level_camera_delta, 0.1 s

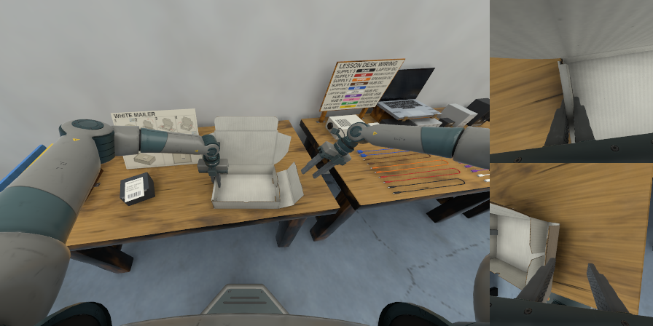R 303 593 485, -47 88 -1, 88 47 0, 62. L -140 680 483, 0 100 0, 100 0 0, 9. Base. Head 0 47. Camera 698, 0 73 68, 100 0 0

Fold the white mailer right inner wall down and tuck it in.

R453516500500501502500 L500500500500500500491 B500500500
